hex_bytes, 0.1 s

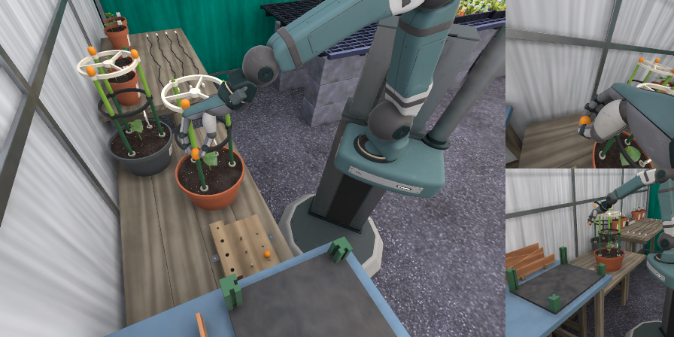R -131 405 421, -19 86 -47, -94 -2 34, 15, tips 15 30 124, 24 59 125, 6 61 125. Base. Camera 813, 1 74 67, 100 -1 0

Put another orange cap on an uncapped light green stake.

83088D6EE7C980F83EFF6800800800800800800800800800800800800
